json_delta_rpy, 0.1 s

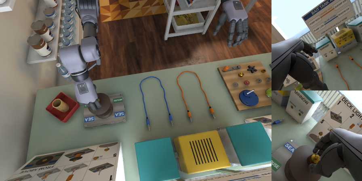R 518 -328 148, -1 -1 -100, 100 10 -1, 29, tips 15 25 124, 22 69 125, 5 69 125, -11 40 66, -27 38 59. L 395 265 267, 38 -10 -92, -92 -2 -38, 96, tips 15 12 123, 26 -105 124, 5 -106 125, -16 -106 122, -40 -102 103. Base. Camera 779 -176 740, -42 5 -91, 19 98 -4

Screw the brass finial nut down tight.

{"right": {"position": {"x": 0.8, "y": -0.6, "z": 0.6}, "rotation": {"roll": 0.0, "pitch": 0.0, "yaw": 11.8}}}
